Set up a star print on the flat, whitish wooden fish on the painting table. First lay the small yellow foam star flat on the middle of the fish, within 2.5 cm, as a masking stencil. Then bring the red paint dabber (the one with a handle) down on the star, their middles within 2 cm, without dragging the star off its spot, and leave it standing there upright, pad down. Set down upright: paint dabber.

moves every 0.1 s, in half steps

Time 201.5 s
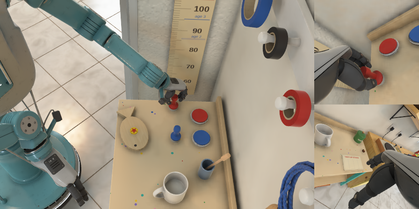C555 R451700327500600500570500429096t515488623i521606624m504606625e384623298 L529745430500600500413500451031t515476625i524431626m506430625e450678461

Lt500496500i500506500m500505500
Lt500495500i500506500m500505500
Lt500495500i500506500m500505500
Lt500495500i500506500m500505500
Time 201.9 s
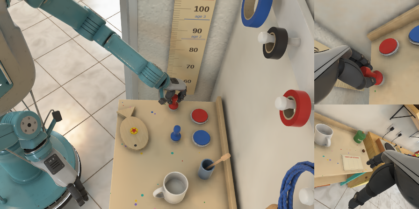C555 R451700327500600500570500429096t515488623i521606624m504606625e384623298 L529745430500600500413500451018t515471625i524439626m506436625e450678461

Lt500495500i500506500m500505500
Lt500495500i500506500m500505500
Lt500499500i500502500m500505500
Li500501499m500505500
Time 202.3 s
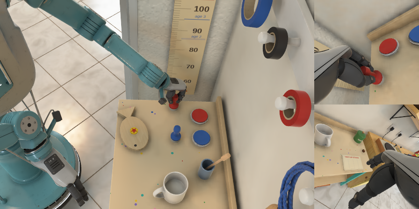C555 R451700327500600500570500429096t515488623i521606624m504606625e384623298 L529745430500600500413500451011t515468625i524443626m506441625e450678461

L500502500t500495498i499505498m500501499
Lt501489497i499506498m500501498
Lt501487496i499507498m500502498
L500496500t501488497
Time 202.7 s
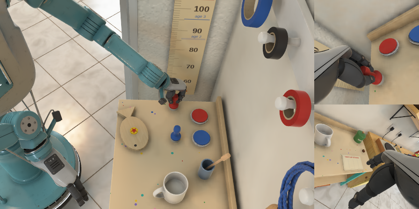C555 R451700327500600500570500429096t515488623i521606624m504606625e384623298 L529745430500600500413500451009t515467624i524444626m506442625e450678461

L500488500m500504498
L500478500
L500470500t502490497e506490515
L502462500e508488517
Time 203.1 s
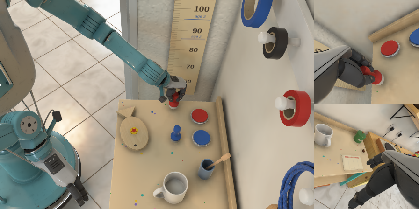C555 R451700327500600500570500429096t515488623i521606624m504606625e385623298 L529741430500600500413500451008t515466624i525445626m507442625e451677462

L502456500e508488517
L500464500
L500482502
L500496500
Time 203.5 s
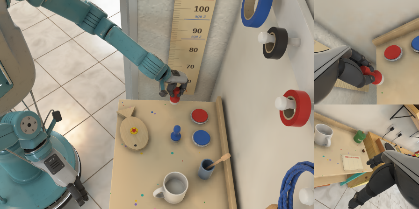C555 R451700327500600500570500429096t515488623i521606624m504606625e385623298 L529734430500600500413500451008t515466624i525445626m507442625e452675465

hold
hold
L483490488500504500500
L467480474500508500500
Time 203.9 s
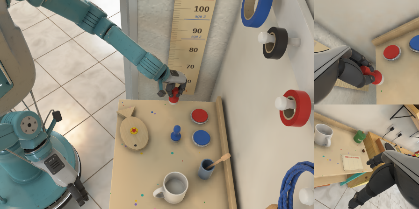C555 R451700327500600500570500429096t515488623i521606624m504606625e385623298 L527733428500600500412500453008t515466624i525445626m507442625e451675466

L448478460500510500500
L431482450500512500500
L424490443500514500500
L421496438500516502500t503488497i498507498m499505498e476514497
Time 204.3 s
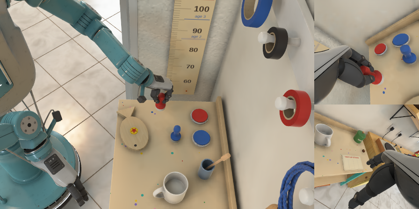C555 R451700327500600500570500429096t515488623i521606624m504606625e385623298 L513730417500600500408500461008t515466624i525445626m507442625e446678467

L421500438500516502500t503487496i498508497m499506498e479514492
L420500440500514500500t503486496e477516487
L424500443500512500500
L432500448500512500500
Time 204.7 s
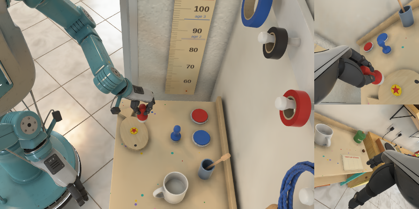C555 R451700327500600500570500429096t515488623i521606624m504606625e385623298 L496729404501600500404501471007t515466624i525445626m506442625e441681464

L450500460500510502500
L467500474500506502500
L483500486
hold
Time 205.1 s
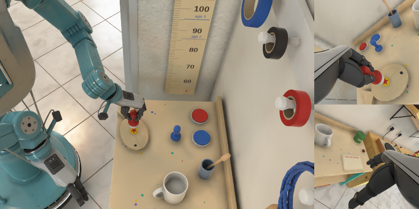C555 R451700327500600500570500429096t515488623i521606624m504606625e385623298 L490729399500600500403500475007t515466624i525445626m506442625e438684461

hold
hold
hold
L500522502
L500542502
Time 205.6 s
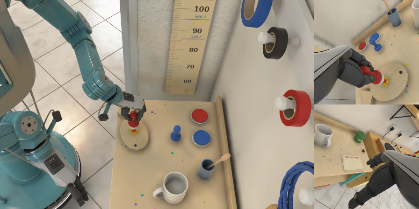C555 R451700327500600500570500429096t515488623i521606624m504606625e385623298 L490733400500600500403500475007t515466624i525445626m506442625e438684461

L498546502
L500538500e498502500
L500530500
L500520500
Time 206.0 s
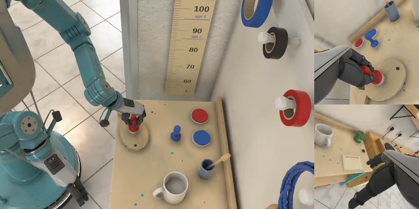C555 R451700327500600500570500429096t515488623i521606624m504606625e385623298 L490740400500600500403500474007t515466624i525445626m506442625e437684461

L498510500
hold
L500502500
hold
Lt501490497i498506498m500505498
Lt500497499i499502499m500502499
Lt500501500i500499500m500499500
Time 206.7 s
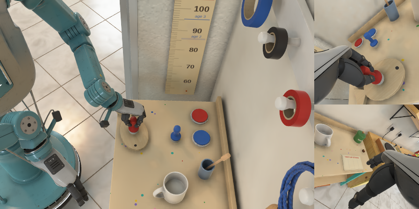C555 R451700327500600500570500429096t515488623i521606624m504606625e385623298 L490741400500600500403500475007t515466624i525445626m506442625e437685460

Lt500501500i500499500m500498500
Lt500502500i500498500m500498500
Lt500502500i500497500m500497500
Lt500505500i500493500m500494500
Lt500510500i500486500m500489500
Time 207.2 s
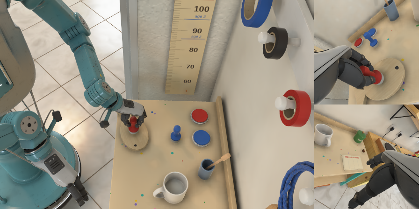C555 R451700327500600500570500429096t515488623i521606624m504606625e385623298 L490741400500600500403500475015t515470625i525441626m506438625e436685460

Lt500514500i499483500m500486500
Lt500510500
hold
hold
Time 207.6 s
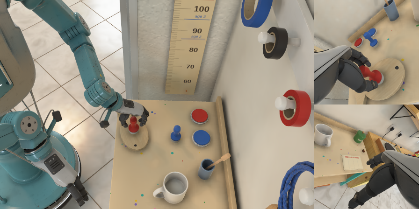C555 R451700327500600500570500429096t515488623i521606624m504606625e385623298 L490741400500600500403500475043t515482625i524424626m506424625e436685460

hold
hold
L500496500
L500480500
L500458500
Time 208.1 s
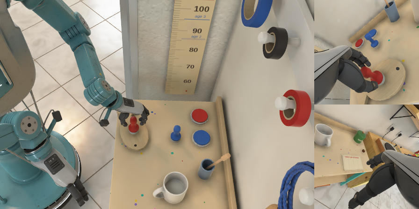C555 R451700327500600500570500429096t515488623i521606624m504606625e385623298 L490738400500600500403500475044t515483625i524424626m506424625e437685461

L500434500
L498418500
L494414497e522490503
L490420497
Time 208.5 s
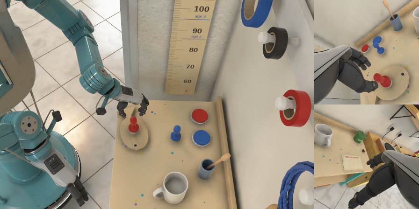C555 R451700327500600500570500429096t515488623i521606624m504606625e385623298 L489721399500600500403500475044t515483625i524424626m506424625e440683462

L490440497
L492462497
L496480500
hold
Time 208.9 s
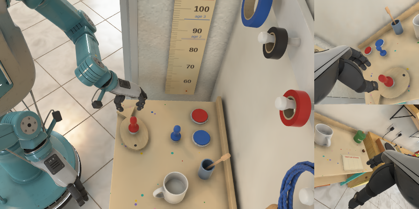C555 R451700327500600500570500429096t515488623i521606624m504606625e385623298 L488714399500600500403500475044t515483625i524424626m506424625e442683461

L500500500
hold
hold
hold
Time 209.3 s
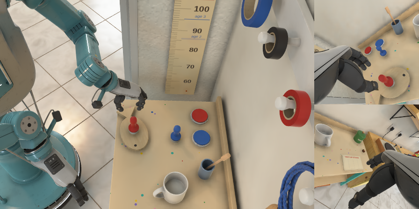C555 R451700327500600500570500429096t515488623i521606624m504606625e385623298 L488714399500600500403500474044t515483625i524424626m506424625e442683461

hold
hold
hold
hold
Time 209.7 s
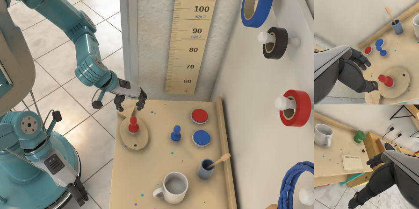C555 R451700327500600500570500429096t515488623i521606624m504606625e385623298 L488714399500600500403500474044t515483625i524424626m506424625e442683461

done
